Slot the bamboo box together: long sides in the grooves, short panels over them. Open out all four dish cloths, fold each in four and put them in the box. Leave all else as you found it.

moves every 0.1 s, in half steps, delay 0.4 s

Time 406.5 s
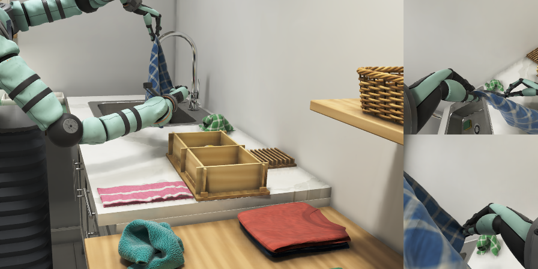C516 R480568617474504597592471526000t513536606i519545606m503540606e415580522 L462525617514598511422518440000t512466606i517456606m504458605e396496660

hold
hold
hold
hold
hold
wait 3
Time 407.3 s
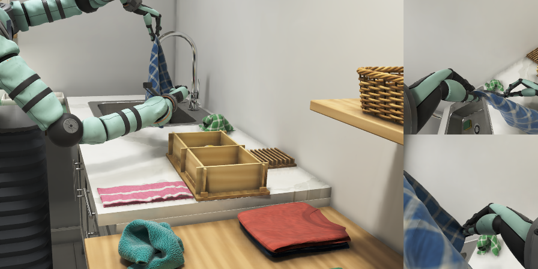C516 R480568618474504597592471526000t513536606i519545606m503540606e415580522 L462525617514598511422518440000t512466606i517456606m504458605e396496660

Re489506517
Re478514531
Re480514532 L497498503
R500494500494502498500e494504513 L497500510
R503490497487504496500e511494493 L497498516500502500500e500518515
R507486492479504494500 L500500523501506498500e495524526
R509484492473506492500 L502504530501506498500
R511484493472508490500 L501504534501506498500
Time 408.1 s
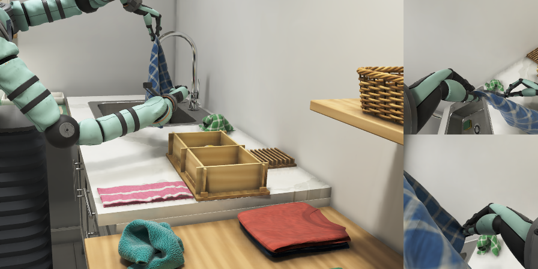C516 R480568618475506597592471526000t513536606i519545606m503540606e412582527 L462525618514598511422518440000t512466606i517456606m504458605e395496661

R511484491474506490500 L499504533501506498500
R509482492474506490500 L501504534501506498500
R508480494472506490500 L501504532501506498500
R508480494471506492500 L501506532501504498500
R506478495471508492500 L503508532501504498500
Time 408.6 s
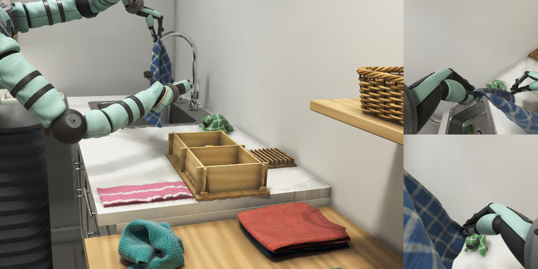C516 R484566615482530594592471527000t513536605i519545606m503540606e420574516 L463527626516598511419519445000t512466606i517456606m504458605e393502669

R506478495472508490500 L506508531501506498500
R506478495472508490500 L504510530502506499500
R505478497473506492500 L504508530502506499500
R505478497473506492500 L504508528501506498500
R504476499472508490500 L507510527501506498500
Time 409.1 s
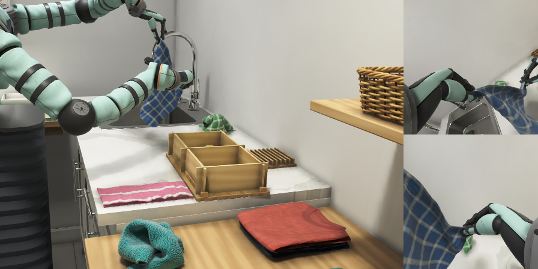C516 R487562613491556583591471529000t513536605i519545606m503540606e426568515 L465529635518598510416520449000t512466606i517456606m504458605e390507675

R504474501472508490500 L507514527501506498500
R502474501471506492500 L507514525501506498500
R502474501471506492500 L507512525501506498500
R504476501472508490500 L507512525501506498500
R503476503474508490500 L508512523501506496500
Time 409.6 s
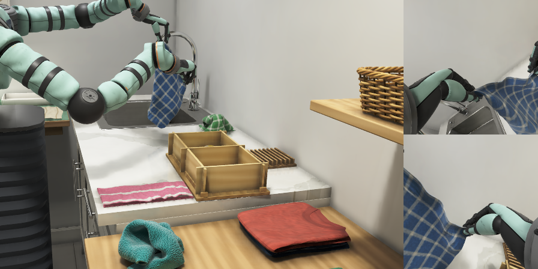C516 R489557612502576565591471530000t513537605i519545606m503540606e432560518 L467533643519598510414522455000t512466606i517456606m504458605e387512680

R501474504473506492500 L510514522501506498500
R498474506471506492500 L510516522501506498500
R498472506472506490500 L511516520502506499500
R500472508472508490500 L511516518502506499500
R500474508471508492500 L511516518501506498500
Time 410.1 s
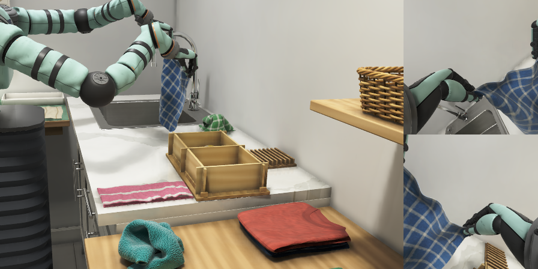C516 R491552612512590543591472532000t513537605i519545606m503540606e437551524 L471537650522597510411524460000t512466606i517456606m504458605e385516684

R498474506473506492500 L511514518501504498500
R496478505479504492500 L508510515501504498500
R498484501485504494500 L503506509
R498490499 L499502502501502498500
L499498498
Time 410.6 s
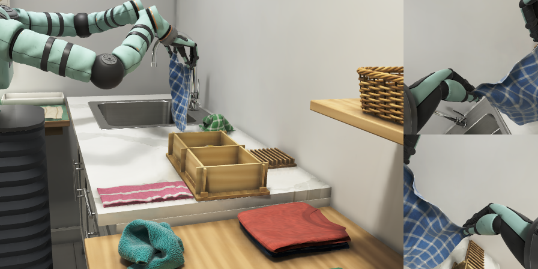C516 R492545613522596516591474533000t513537605i519545606m503540606e440541534 L475543655523597510410525465000t512466606i517456606m504458605e383520685

hold
hold
hold
hold
R499498498 L499496498
